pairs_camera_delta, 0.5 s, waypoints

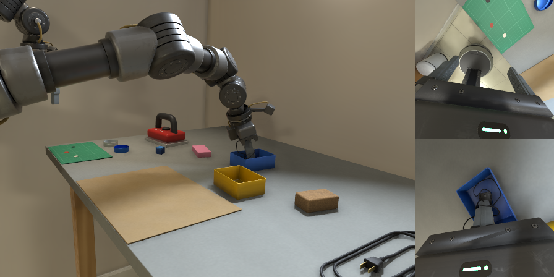R 127 52 977, 29 85 44, 17 41 -90, 0. L -483 -114 952, -3 97 23, 93 11 -35, 110. Camera 1153, 3 -97 -23

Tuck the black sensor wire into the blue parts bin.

R: position x=+7 y=+1 z=-2 rotation rx=-10.3 ry=-29.1 rz=-13.9 | L: position x=+0 y=+0 z=+0 rotation rx=+0.0 ry=+0.0 rz=-0.1
